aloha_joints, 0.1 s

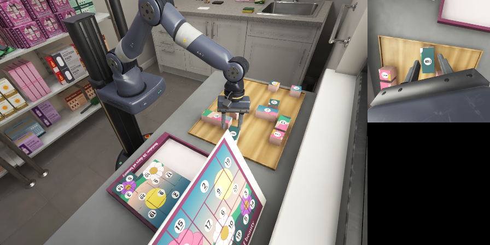R joints -1 55 60 -12 62 72, 652 -30 101, 8 -18 -98, -91 -41 0, 48. Torso joints 556. Base. Camera 843 -542 653, -46 55 -69, 82 56 -10
[-0.019, 0.951, 1.046, -0.213, 1.074, 1.259, 0.44, 0.556, 0.000, 0.000, 0.000]

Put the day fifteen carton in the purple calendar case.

[-0.098, 0.993, 0.973, -0.220, 1.041, 1.036, 0.44, 0.556, 0.000, 0.000, 0.000]
